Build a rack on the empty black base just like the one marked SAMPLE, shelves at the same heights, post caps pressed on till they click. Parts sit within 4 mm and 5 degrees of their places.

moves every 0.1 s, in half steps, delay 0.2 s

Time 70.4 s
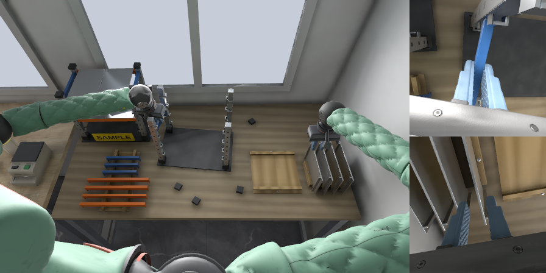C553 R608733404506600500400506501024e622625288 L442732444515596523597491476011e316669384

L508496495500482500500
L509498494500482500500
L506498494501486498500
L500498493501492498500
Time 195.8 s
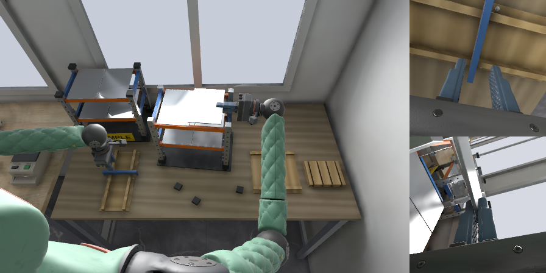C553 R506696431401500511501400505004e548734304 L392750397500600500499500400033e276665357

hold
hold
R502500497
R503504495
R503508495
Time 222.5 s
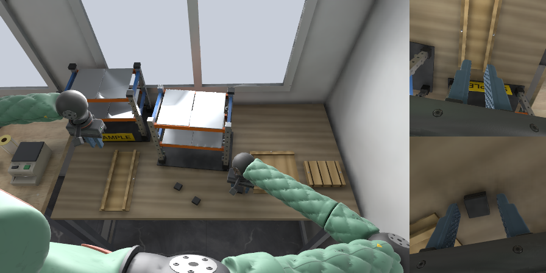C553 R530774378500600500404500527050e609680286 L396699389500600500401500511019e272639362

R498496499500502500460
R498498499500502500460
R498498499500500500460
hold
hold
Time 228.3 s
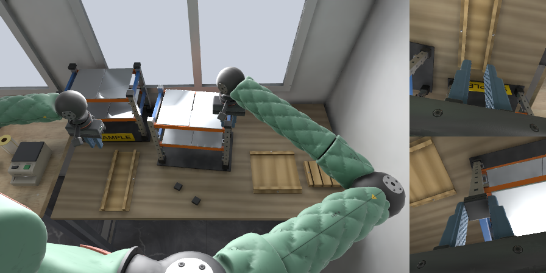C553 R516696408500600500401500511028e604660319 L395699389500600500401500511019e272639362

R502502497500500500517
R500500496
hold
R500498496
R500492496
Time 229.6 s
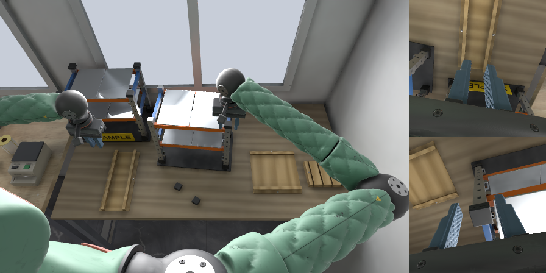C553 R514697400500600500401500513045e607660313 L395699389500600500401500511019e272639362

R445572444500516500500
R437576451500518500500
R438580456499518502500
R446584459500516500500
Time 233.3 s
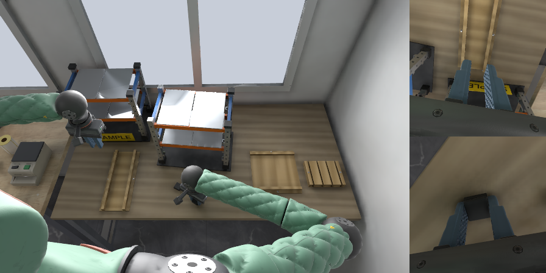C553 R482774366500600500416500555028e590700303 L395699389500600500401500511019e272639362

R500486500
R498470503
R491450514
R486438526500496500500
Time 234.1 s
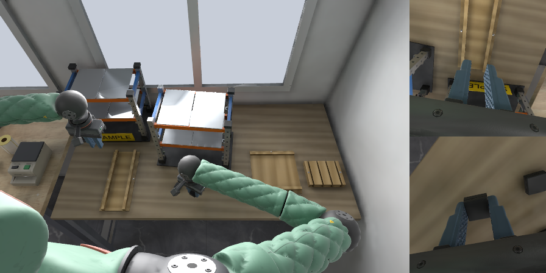C553 R479759373500600500414500551028e588696313 L395699389500600500401500511019e272639362

R475396529500482500500e481472559
R477394526500482500500e481468559
R479396522500482500500
R475396524500482500500
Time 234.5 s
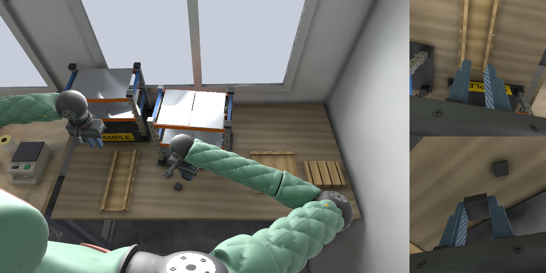C553 R473738380500600500409500541028e585689325 L395699389500600500401500511019e272639362

R469398530500482500500
R466400535500482500500
R459408543500482500500
R455414549500484500500e449462577
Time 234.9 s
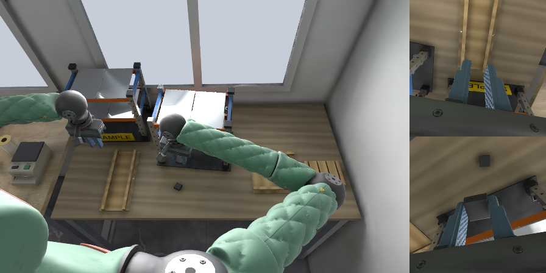C553 R467716387500600501404499528028e580683337 L395699389500600500401500511019e272639362

R449420555500484500500
R445426560500484500500
R442432562500488500500e444426581
R442436562500492500500e458386582
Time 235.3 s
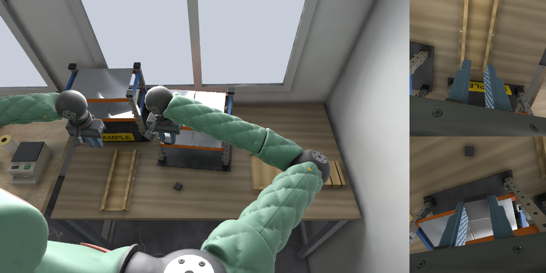C553 R457699398500600500401500516028e568675353 L395699389500600500401500511019e272639362

R448444560e464376572
R455458552e459414554
R469476537
R483492520
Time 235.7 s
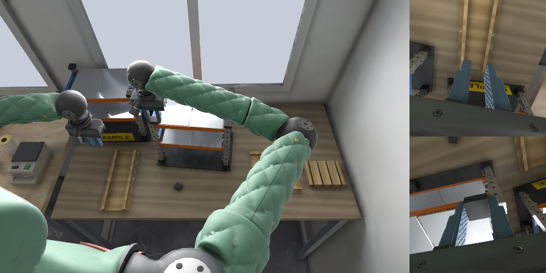C553 R445687412501600500401501511028e560652368 L395699389500600500401500511019e272639362

R495500508
R500498500502500501500
hold
hold
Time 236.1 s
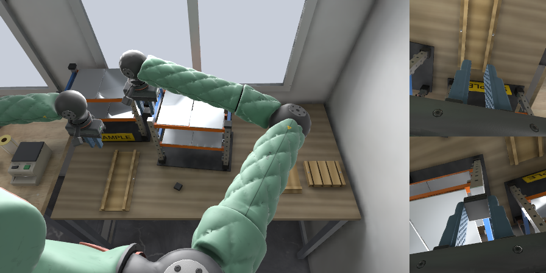C553 R441686416500600500401500511028e557651370 L395699389500600500401500511019e273639362

hold
hold
R501514498
R502530497
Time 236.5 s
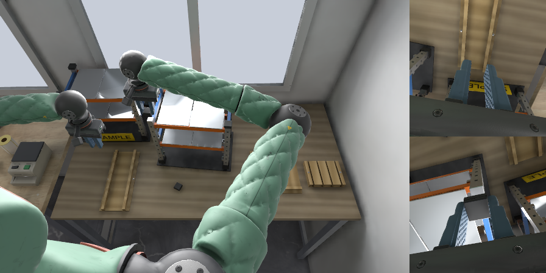C553 R441686416500600500401500511028e557651370 L395699389500600500401500511019e272639362

R503538495
R503534495
R500526496500500500500
R499518497
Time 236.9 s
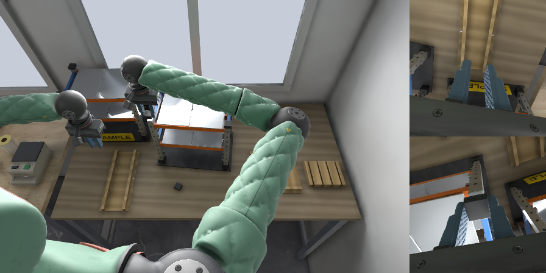C553 R441692416500600500401500511028e557655369 L395699389500600500401500511019e272639362

R501512498
R502510497
hold
R502502497
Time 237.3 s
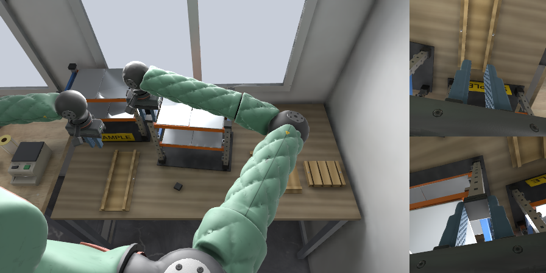C553 R441696416500600500401500511028e557657368 L395699389500600500401500511019e272639362

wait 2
R502506497
R502512497
R502516497
R502520497
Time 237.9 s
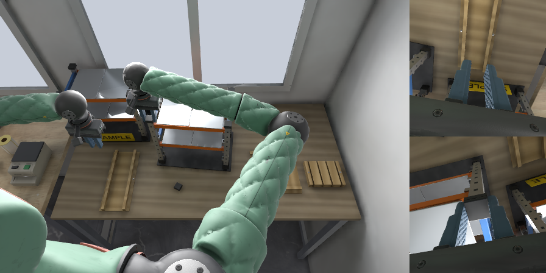C553 R441697416500600500401500511028e557657368 L395699389500600500401500511019e272639362

hold
hold
R502510497
R502502497500500500517
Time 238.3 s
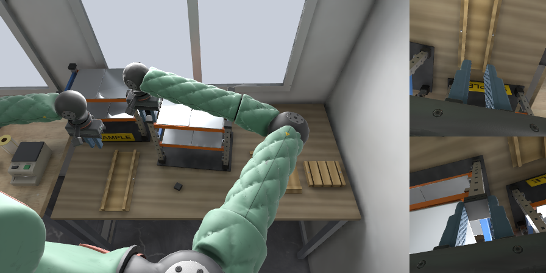C553 R441697416500600500401500511028e557658368 L395699388500600500401500511019e272639362

R502500497
hold
hold
R502492494
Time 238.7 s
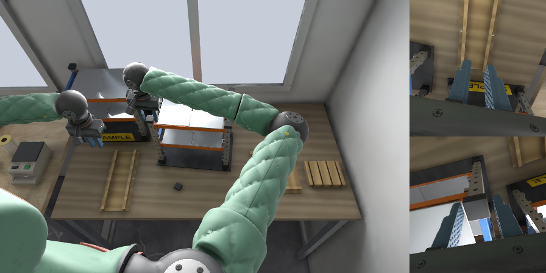C553 R441697416500600500401500511045e557658368 L395700389500600500401500511019e272639362

R502484494
R504474493e496486507
R509466482e502482504
R513464468500502500500
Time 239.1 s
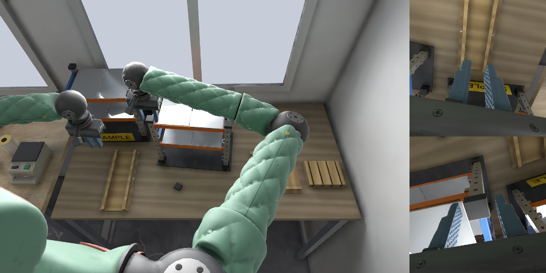C553 R441695415500600500401500511045e557656368 L395699389500600500401500511019e272639362

R524480447499506502500
R531504432499510502500
R536540433500516500500
R532568445500520500505
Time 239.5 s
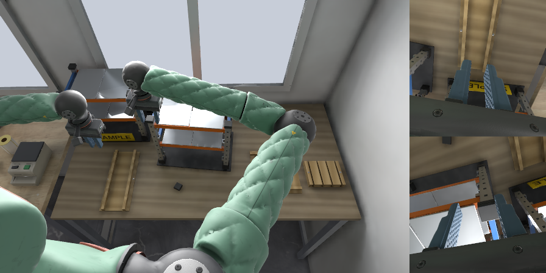C553 R445691406500600500401500515045e564656365 L395699389500600500401500511019e272639362

R529592457498524499500
R526598469498526499500e521550463
R526606474500526500500e520550461
R522600476502524501500
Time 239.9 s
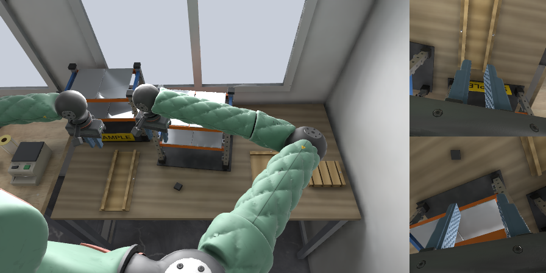C553 R451709397500600500405500532050e570666356 L395699389500600500401500511019e272639362

R524602473500520500500
R524602473500516500500
R524604470500512500500e512546463
R522600469e511542464
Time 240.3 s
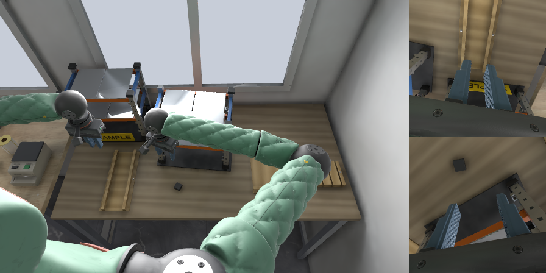C553 R456732392500600500411500546050e574677347 L395699389500600500401500511019e272639362

R520598468e510538466
R519594467e506536468
R516578470e505530473
R512560474e501524479
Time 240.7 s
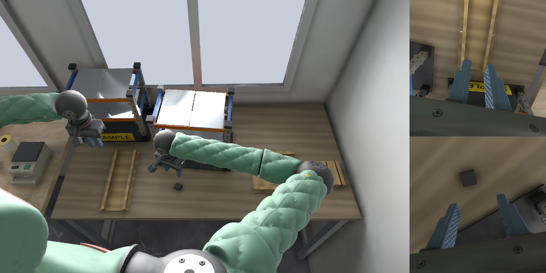C553 R460753385500600500412500548050e577685339 L395699389500600500401500511019e272639362

R507532485
hold
hold
hold
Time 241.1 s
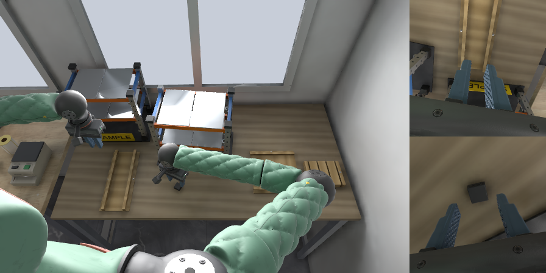C553 R462762382500600500412500548050e577688336 L395699389500600500401500511019e272639362

R501516498
R503534499
R504544498
R502542497502498501500
R501534498
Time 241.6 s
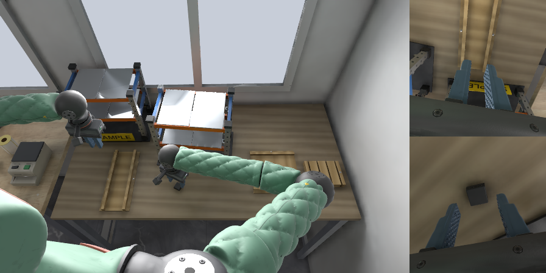C553 R462766383500600500412500548050e576690335 L395699389500600500401500511019e272639362

R501524498
R501512498
R502504497
R501500498
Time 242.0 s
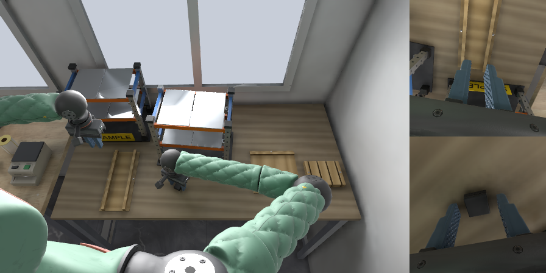C553 R462773383500600500412500547050e575693334 L395699389500600500401500511019e272639362

R501498498500500500460
R501498498500500500460
R501498498500500500460
R502498497500500500460
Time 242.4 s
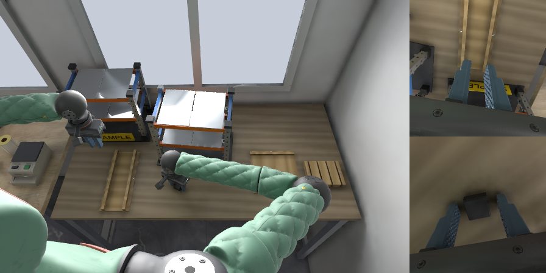C553 R462774383500600500412500547050e575693334 L395699389500600500401500511019e272639362

R502496497500500500490
R501498498500500500490
R501496498500500500490
R501484498e501490510
R502466497
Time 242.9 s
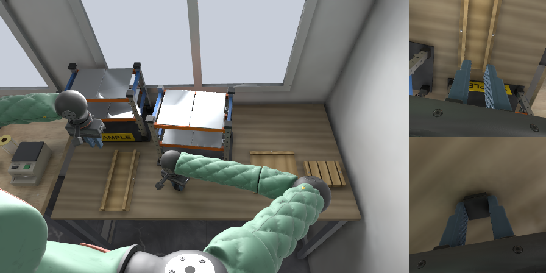C553 R462774383500600500412500547028e575693334 L395699389500600500401500511019e272639362

R506442499500498500500
R508422503500496500500
R507402507500494500500e513458520
R504394509500492500500e512452526
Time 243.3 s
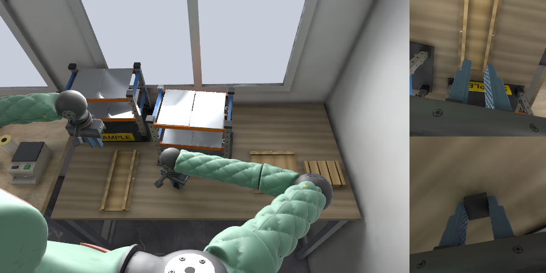C553 R462765383500600500411500546028e578688335 L395699389500600500401500511019e272639362

R502390515500490500500e507450530
R500390519500490500500e502452530
R499386521500490500500e499450532
R497388519498492499500e494450536
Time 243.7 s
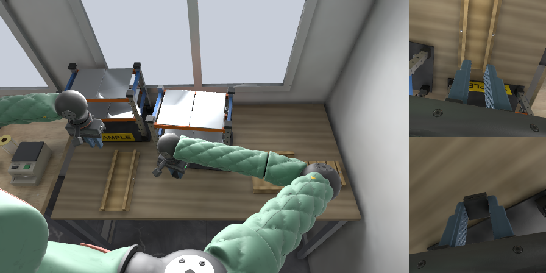C553 R463743386500600501409500540028e580678340 L395699389500600500401500511019e272639362

R495388523498492499500e491454537
R494390525500490500500e489452536
R493392533500490500500e488450537
R490394541500490500500e482450540
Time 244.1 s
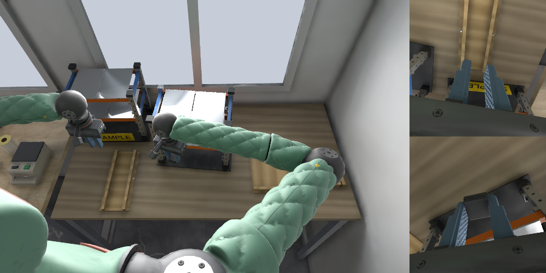C553 R462720391500600500406500534028e580667347 L395699389500600500401500511019e272639362

R489404552500490500500e473456542
R487412562500490500500e468458544
R484424575500492500500e461462546
R483436584500492500500e457466546
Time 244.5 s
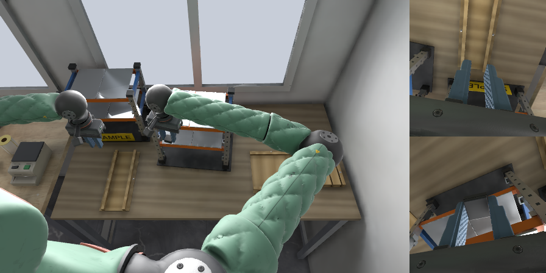C553 R460699401500600500404500527028e575656356 L395699389500600500401500511019e272639362

R482452593500490500500e450472546
R479462600502490501500
R478474602502490501500
R476480605502490501500
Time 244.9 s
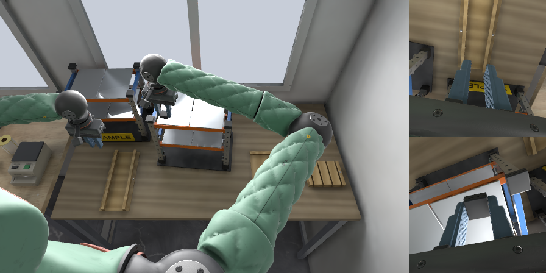C553 R455687420500600499402500520028e566649365 L395699389500600500401500511019e272639362

R479488605503492499500
R479492605503494499500e427480544
R480496599503494499500
R482500585
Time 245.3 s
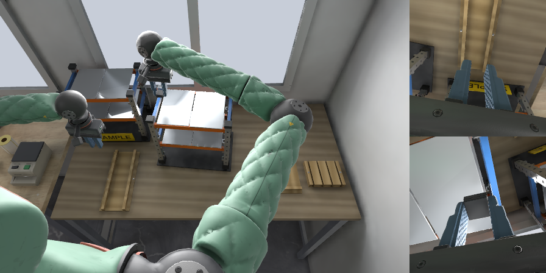C553 R450683443500600499401500514028e552645374 L395699389500600500401500511019e272639362

R489508559
R495512535
R501510513
R503504502
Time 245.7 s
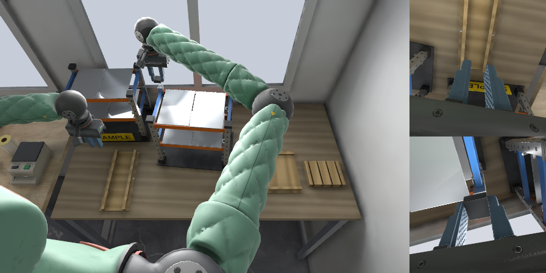C553 R446684460500600499401500512028e543644379 L395699389500600500401500511019e272639362

hold
hold
R501508498500498500500
R501520498
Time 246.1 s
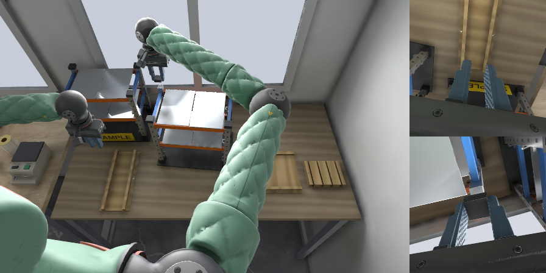C553 R446685461500600500401500512028e543644379 L395699389500600500401500511019e272639362

R501528498
R502530497
R502528497
R502522497
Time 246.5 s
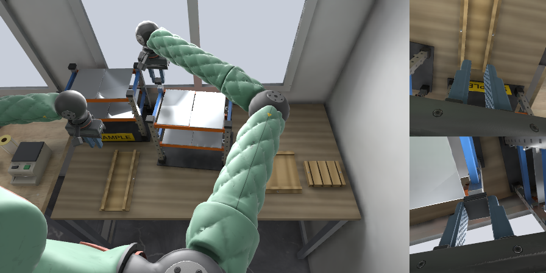C553 R446690461500600500401500511028e543647378 L395699389500600500401500511019e272639362

R502516497
R500512496
R502508497
R502506497
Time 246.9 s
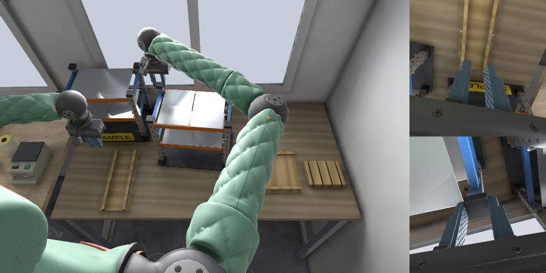C553 R446695461500600500401500511028e542650378 L395699389500600500401500511019e272639362

hold
hold
R501508498
R501512498
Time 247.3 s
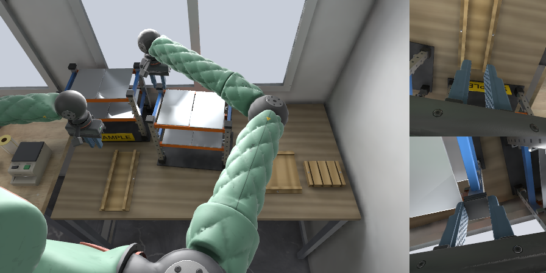C553 R446696461500600500401500511028e542650378 L395699389500600500401500511019e272639362

R502516497e485506505
R502520497e489506502
hold
hold
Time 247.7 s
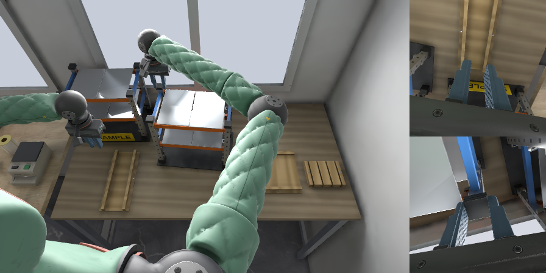C553 R446696461500600500401500511028e542649378 L395699388500600500401500511019e272639362

R501510498
R502502497500500500517
R502500497
hold
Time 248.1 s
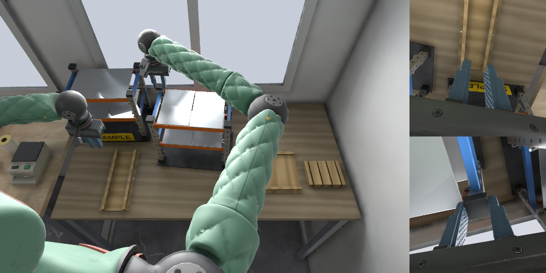C553 R446696461500600500401500511028e542649378 L395699389500600500401500511019e272639362

hold
R502490494
R502480494
R504470493
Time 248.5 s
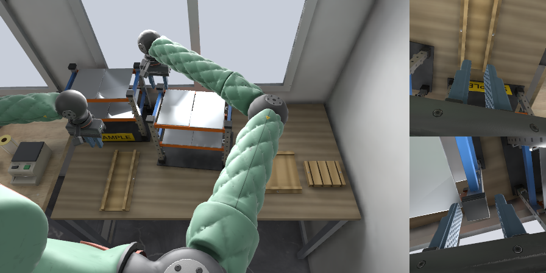C553 R446697461500600500401500511045e543649378 L395699389500600500401500511019e272639362

R512462481
R522458464
R537456441
R548454424499500502525
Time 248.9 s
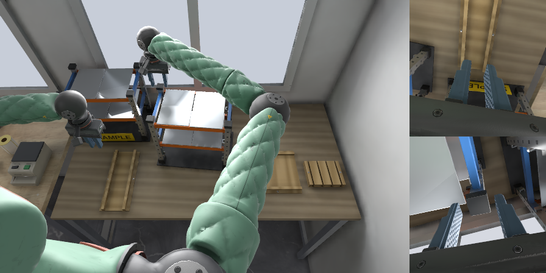C553 R447691459500600500401500511045e546647377 L395699389500600500401500511019e272639362

R554456414e562492469
R555458409e565488465
R544464423
R535472441
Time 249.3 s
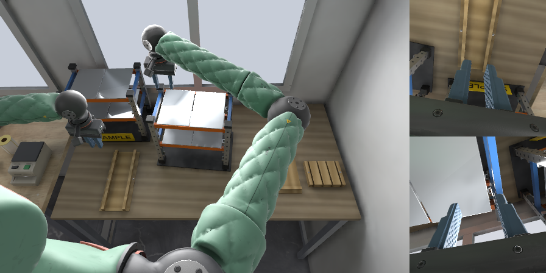C553 R457682443500600501401500511068e562644369 L395699389500600500401500511019e272639362

R519484467
hold
hold
hold
